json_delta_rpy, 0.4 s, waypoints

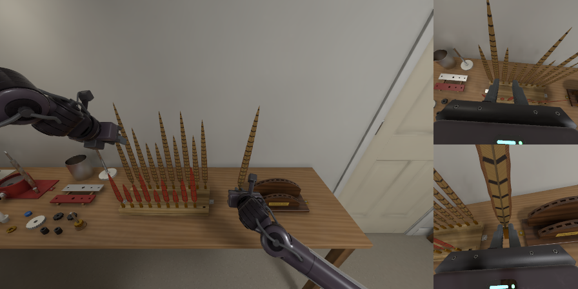R 602 -90 147, 86 5 -50, 0 -99 -10, 11. L 610 336 376, 71 0 -70, 0 -100 0, 28. Base. Head 0 31. Camera 145 1 650, 85 0 -52, 0 -100 0

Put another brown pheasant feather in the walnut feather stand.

{"right": {"position": {"x": 36.4, "y": -140.4, "z": 30.9}, "rotation": {"roll": 5.5, "pitch": -0.1, "yaw": -0.2}, "grip": 0.06}, "left": {"position": {"x": 34.2, "y": 40.4, "z": -24.4}, "rotation": {"roll": 0.0, "pitch": 0.1, "yaw": -0.1}}, "base": {"forward": -0.1, "left": -0.1, "turn_left": 0.0}}
